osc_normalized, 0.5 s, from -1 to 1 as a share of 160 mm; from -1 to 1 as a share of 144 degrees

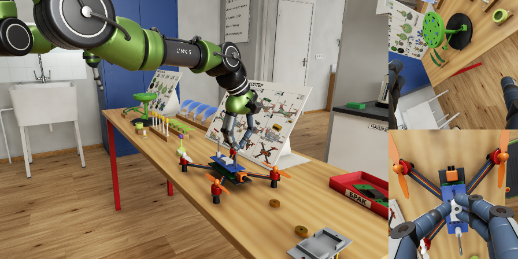R 573 -218 909, -5 0 -100, -97 23 5, 4, tips 0 -11 145, 12 10 147, -12 10 147. L 481 494 1065, 59 41 -70, -58 -39 -72, 126, tips 0 75 145, 12 -74 147, -12 -74 147. Base. Camera 52 -688 1148, 59 76 -27, 79 -62 -1

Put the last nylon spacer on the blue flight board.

[-0.002, 0.002, -0.026, 0.000, 0.000, 0.000, 0.97, 0.000, 0.000, 0.000, 0.000, 0.000, 0.000, 0.000, 0.008, -0.001, 0.000, 0.000, 0.000, 0.000, 0.000, 0.000, -1.00, 0.000, 0.000, 0.000, 0.000, 0.000, 0.000, 0.000, 0.000, 0.000, 0.000, 0.000, 0.000]
